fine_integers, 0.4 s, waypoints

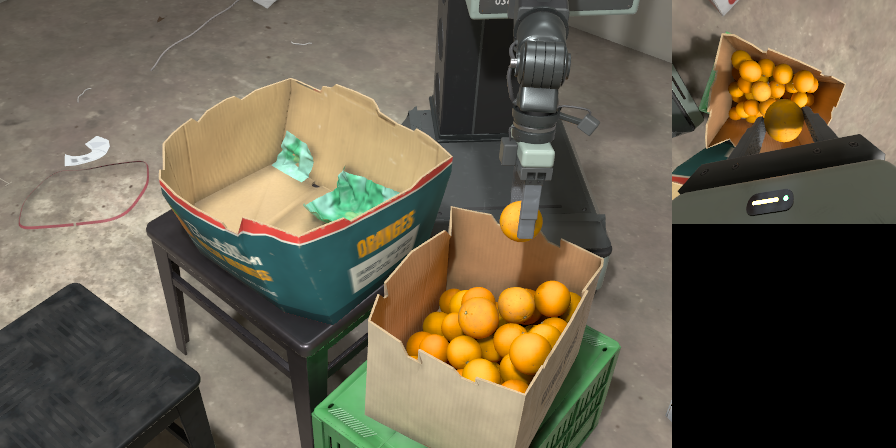R 726 -117 695, 22 -4 -98, 98 -2 22, 64. Camera 1711 -391 1563, -75 -2 -66, 0 100 -3
72630,-11697,69461,21108,20650,1876,6355

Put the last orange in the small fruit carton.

73969,-5488,68350,20102,24148,23,5756
